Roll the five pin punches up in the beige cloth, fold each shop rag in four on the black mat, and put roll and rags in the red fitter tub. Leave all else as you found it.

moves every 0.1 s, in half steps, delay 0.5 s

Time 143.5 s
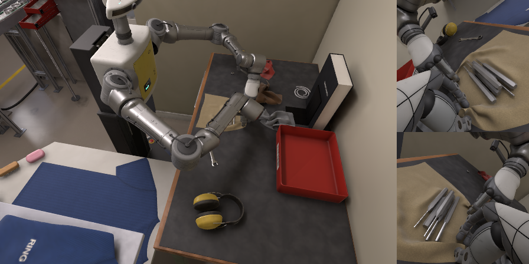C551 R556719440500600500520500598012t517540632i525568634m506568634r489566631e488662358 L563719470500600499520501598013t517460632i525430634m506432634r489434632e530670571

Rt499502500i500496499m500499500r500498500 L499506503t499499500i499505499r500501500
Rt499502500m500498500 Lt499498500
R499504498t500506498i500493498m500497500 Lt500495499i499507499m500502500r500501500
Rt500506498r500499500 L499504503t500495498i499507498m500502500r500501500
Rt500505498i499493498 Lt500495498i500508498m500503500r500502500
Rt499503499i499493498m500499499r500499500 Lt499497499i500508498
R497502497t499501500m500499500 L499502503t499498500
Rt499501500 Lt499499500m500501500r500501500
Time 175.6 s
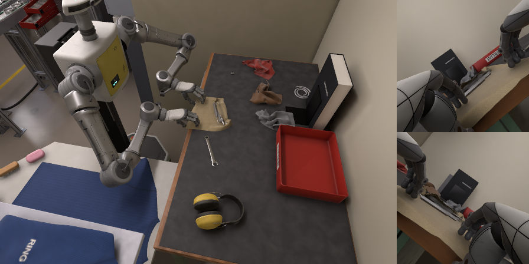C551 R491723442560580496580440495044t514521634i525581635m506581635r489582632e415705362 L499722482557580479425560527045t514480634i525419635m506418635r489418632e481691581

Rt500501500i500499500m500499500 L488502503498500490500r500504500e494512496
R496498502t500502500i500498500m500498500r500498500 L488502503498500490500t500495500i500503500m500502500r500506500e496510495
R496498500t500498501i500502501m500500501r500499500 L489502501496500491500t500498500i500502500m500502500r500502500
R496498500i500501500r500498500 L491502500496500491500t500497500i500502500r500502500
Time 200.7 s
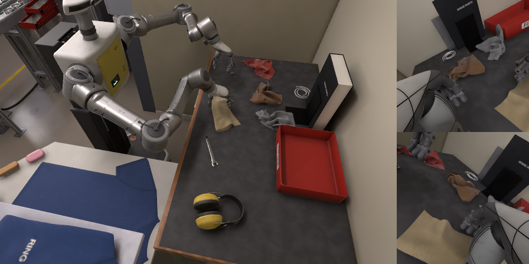C551 R527711467499600508599500512081t511503634i525600636m507599636r489600631e457671383 L532690514490599487401491512054t513484634i525414635m507414635r489414632e477657605

R499510498
R499508498
R497508499
R497510499
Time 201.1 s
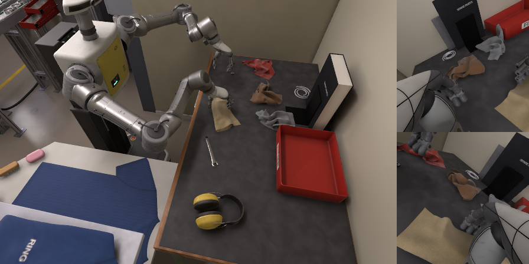C551 R527713467498600508599501512081t511503634i525600636m507599636r489600631e456673383 L532690514490599487401491512054t513484634i525414635m507414635r489414632e477657605

R497510499
R497510497
R497510497
R499508498
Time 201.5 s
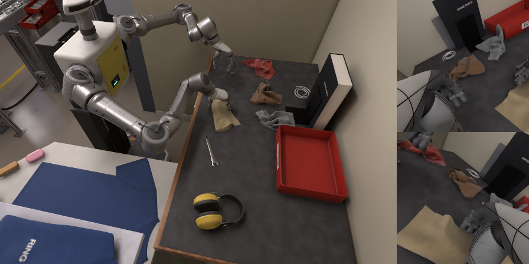C551 R527716467499600508599500512081t511503634i525600636m507599636r489600631e456674383 L532690514490599487401491512054t513484634i525414635m507414635r489414632e477657605

Rm499501500
R499498498500500500500
R497498497
hold
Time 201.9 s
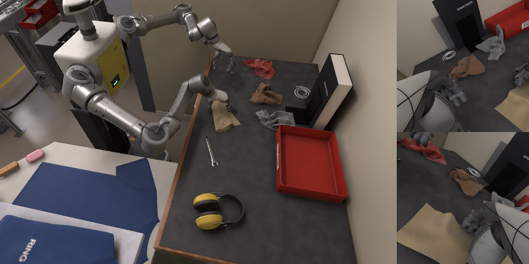C551 R527718467499600508599500512081t511503634i525600636m507599635r489600631e455676383 L532690514490599487401491512054t513484634i525414635m507414635r489414632e477657605

hold
hold
hold
Rt500502500
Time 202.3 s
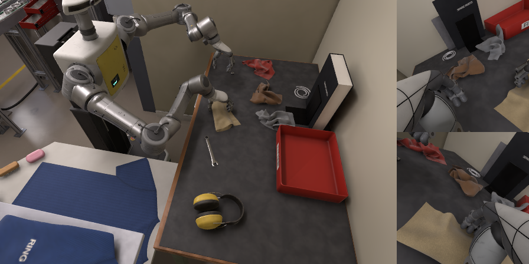C551 R527718467500600508599499512081t511502634i525600636m506599635r489600631e455676383 L532690514490599487401491512054t513484634i525414635m507414635r489414632e477657605

Rt500503500i500497499m500496500r500497500
R497500499t500505501i500499500m500499500r500495500
Rt500502500r500499500
Rt500501500i500498500m500497500r500499500
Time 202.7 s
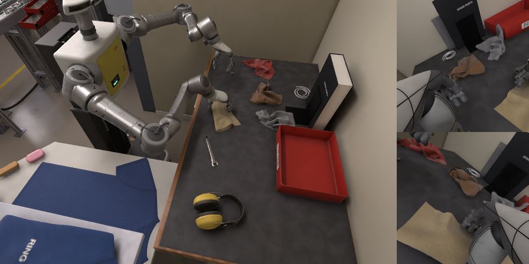C551 R527718467499600508599500512080t511504634i525599636m506600635r489600631e455676383 L532690514490599487401491512054t513484634i525414635m507414635r489414632e477657605

Rt500501500i500498500m500499500r500497500
Rt500511500i500493500m500496500r500495500
R497500499t501521499i499489500m500494500r500495500
Rt501521498i499488500m500493500r500497500
Rt501517498i499489500m500491500r500495500
Rt500509499i500491499m500491500r500493500
Rt499505499i500493499m500494500r500494500
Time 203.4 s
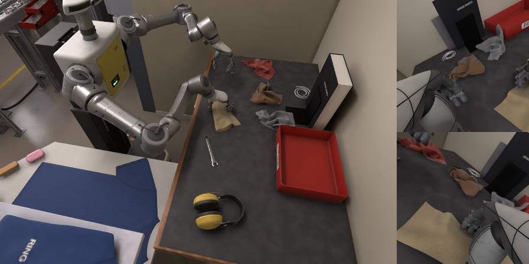C551 R527718467499600508599500512068t512511634i525594636m506597635r489593631e455676383 L532690514490599487401491512054t513484634i525414635m507414635r489414632e477657605

Rt499498500i500497499m500498500r500499500
Rt498492500i500502500m500501500r500503500
Rt498491500i500503500m500502500
R497498497t499491500i501504500
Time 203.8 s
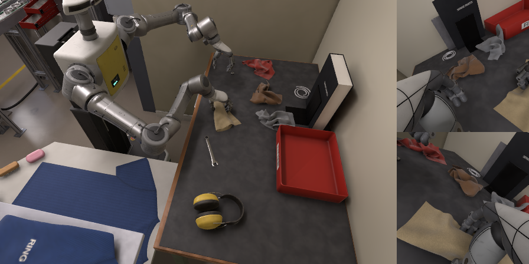C551 R527718467499600508599499512050t514522633i524588636m506590635r489589631e455676383 L532690514490599487401491512054t513484634i525414635m507414635r489414632e477657605

Rt499496500i500502500m500502501
R497500499
Rt500502500i500499500r500499500
Rt500503500m500500501r500497500
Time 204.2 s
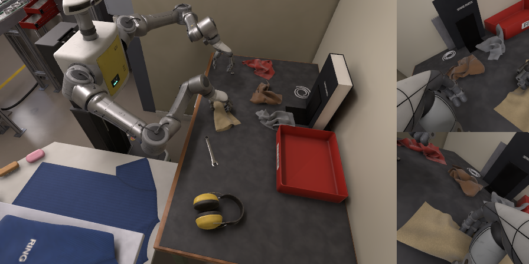C551 R527718467499600508599500512056t513516634i524588635m506589635r489589632e455676383 L532690514490599487401491512054t513484634i525414635m507414635r489414632e477657605

Rt500508500i500496500m500498500r500495500
Rt500502500i500498500r500498500
Rt500501500m500499500r500497500
Rt500508499i500494500m500496500r500495500
Rt501517498i499490499m500494499
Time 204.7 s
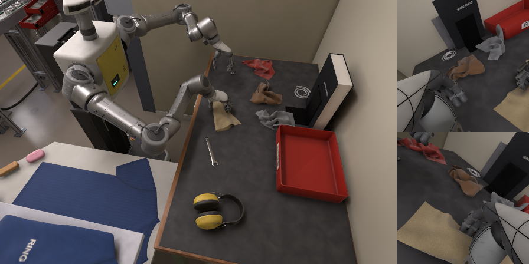C551 R527718467500600508599499512061t512512634i525590635m506590635r489590632e455676383 L532690514490599487401491512054t513484634i525414635m507414635r489414632e477657605

Rt502524496i499486499m500492499
Rt502523495i499486498m500492499r500495500
Rt501521496i499487498
Rt501513498i500490499m500494500r500494499
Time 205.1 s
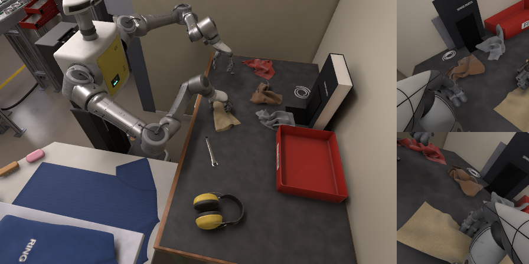C551 R527718467500600508599499512056t513516634i525587635m506589635r489587632e455676383 L532690514490599487401491512054t513484634i525414635m507414635r489414632e477657605

R497506499t500506500i500494500m500496500r500494499
Rt500503500i500495500m500497500
R497504497t500504500m500497500
R497502497m500497500r500497500
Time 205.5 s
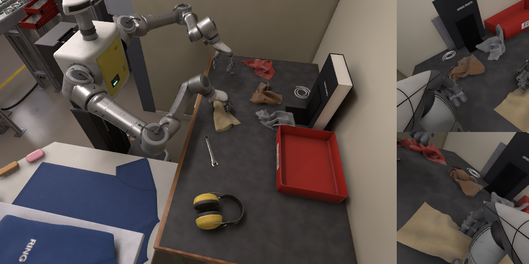C551 R527717467500600508599499512043t514525633i525583635m506584635r489584632e455675383 L532690514490599487401491512054t513484634i525414635m507414635r489414632e477657605

Rt500506499r500499500
R497502497t500506499i500495499r500499500
Rt500506499
Rt500506499
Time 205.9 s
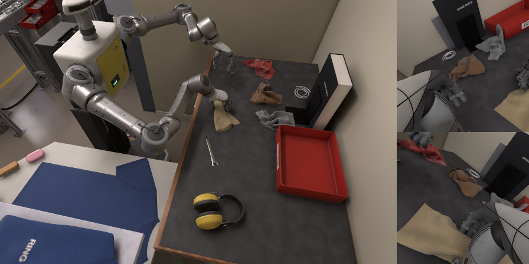C551 R527717467500600508599499512043t514523634i525582635m506583635r489581632e455675383 L532690514490599487401491512054t513484634i525414635m507414635r489414632e477657605

R497500497t500506499
Rt500506499
R497502499t500506499m500497499
Rt500507499r500498499
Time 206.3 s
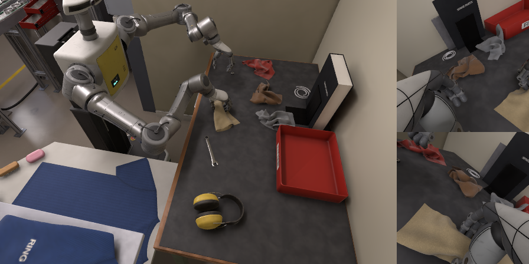C551 R527717467499600508599500512042t514523634i525581635m507582635r489581632e455675383 L532690514490599487401491512054t513484634i525414635m507414635r489414632e477657605

Rt500506500
Rt500506499m500497500
Rt500506499r500499500
Rt500506499
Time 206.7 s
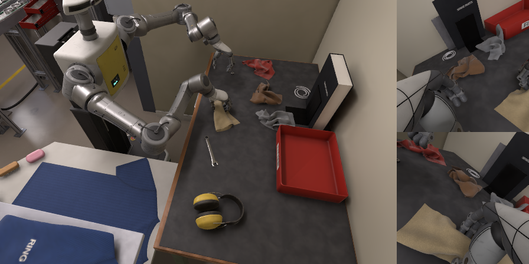C551 R527717467499600508599500512042t514524634i525580635m507582635r489581632e455675383 L532690514490599487401491512054t513484634i525414635m507414635r489414632e477657605

Rt500506499
R497498499t500506499
Rt500506499
Rt500507499
